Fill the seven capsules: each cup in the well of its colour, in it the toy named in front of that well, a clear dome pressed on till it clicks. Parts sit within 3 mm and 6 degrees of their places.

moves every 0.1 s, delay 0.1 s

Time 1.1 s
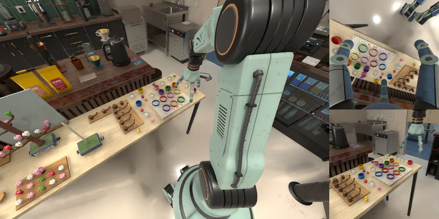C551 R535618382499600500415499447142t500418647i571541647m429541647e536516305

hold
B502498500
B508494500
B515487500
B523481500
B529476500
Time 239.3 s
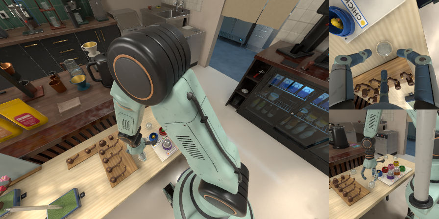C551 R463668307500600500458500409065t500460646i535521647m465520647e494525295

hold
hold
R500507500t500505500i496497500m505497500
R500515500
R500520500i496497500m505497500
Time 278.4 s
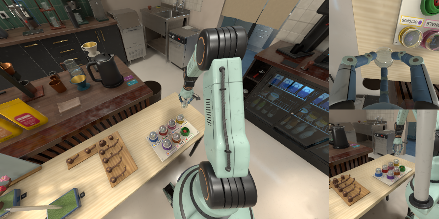C551 R537659391500600501403500477040t500472646i523514646m475515646e535534329

R498499449499502500500
R498500449499502500500
R498502450
R498504453499501500500
R498506458
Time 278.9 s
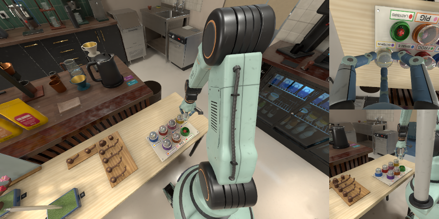C551 R535659363500600501402500480040t500472646i523514646m475515646e534523316

R499510468499501500500
R499512479500501500500
R500509489
hold
R500500500499500500500
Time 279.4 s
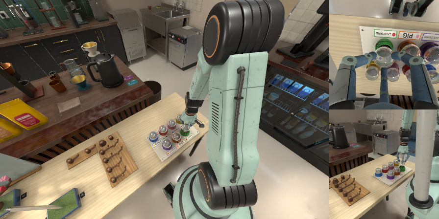C551 R535664348500600501402501482040t500472646i523514646m475515646e533521313

hold
hold
R500508499
R500515498
R500516499
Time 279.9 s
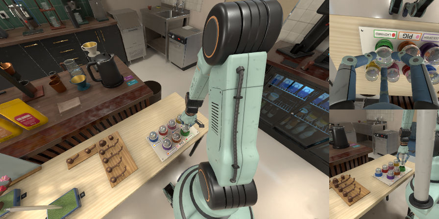C551 R535665347500600500402500482040t500472646i523514646m475515646e533522315

R500512500
R500510500
R500508500
R500508499
R500511500
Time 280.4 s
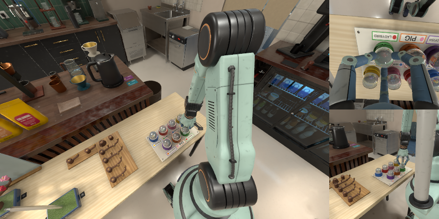C551 R535671347500600500402500482040t500472646i523514646m475515646e533525320

R500513500
R500514500
R500515500
R500516500
R499517501
R499518501
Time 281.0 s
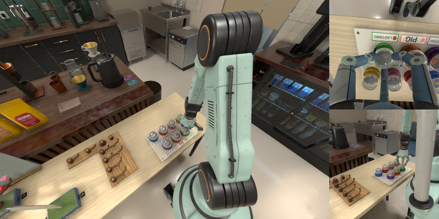C551 R535672348501600500402501482040t500473645i523515644m474516644e533526321

hold
R499517501
R499513501
R499509501
R499505501
R500502501
R500502501
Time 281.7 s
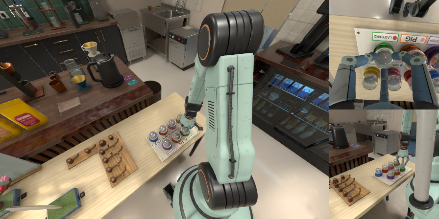C551 R535671347501600500402501482040t500473645i523515645m474516645e533526320

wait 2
R500502501t500511496i485490494m514491495
R500500501t500509498i487492496m511493497
Rt500507498i489493496m509494497
R500500501t500506498i491494497m508495498
Rt500506498i491495497m507496498
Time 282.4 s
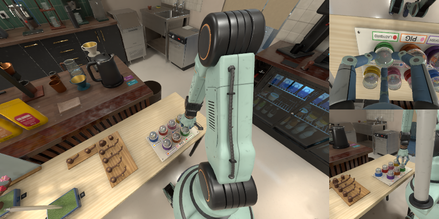C551 R535671347500600500402500482041t500472646i524514646m474515646e533526320

Rt500505498i492496497m506496498
Ri493496498m505496499
Rt500505499i493497498
Rt500504499i495498499m504497499
R500500500t500501500i498499500m501499500
Rt500499500i501500500m499501500
R500499500t500497500i503501500m497502500
R500497500t500495500i504502500m496502500
R500493500t500494500i506504500m495502500
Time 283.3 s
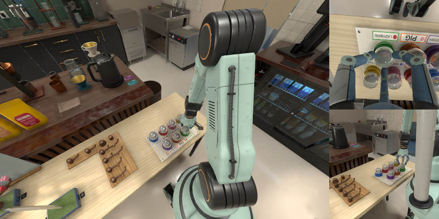C551 R535670347500600500402500482047t500469647i526515647m472517647e533525319

R500488500m498501500
R500482500t500498500i503502500m499500500
R500477500
R500474500
R501472500
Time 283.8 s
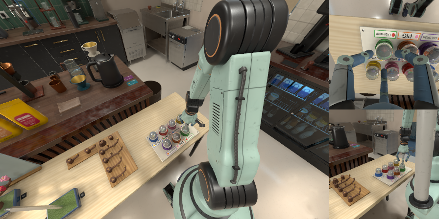C551 R535661347500600500402500482056t500464647i531518647m469518647e533520312

R501475500
R500480500
R500489500
hold
hold
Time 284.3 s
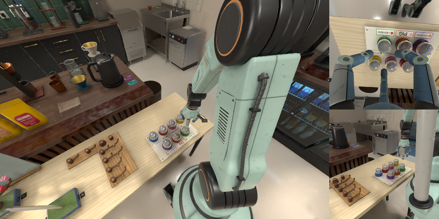C551 R535650347500600500402500482056t500464647i531518647m469518647e534514301

hold
hold
hold
hold
hold
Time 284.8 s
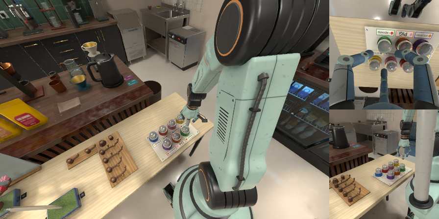C551 R535651347500600500402500482056t500464647i531518647m469518647e534514301

hold
hold
hold
hold
hold
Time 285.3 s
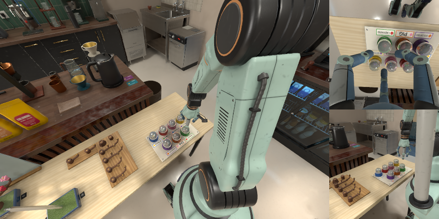C551 R535651347500600500402500482056t500464647i531518647m469518647e534514301

done
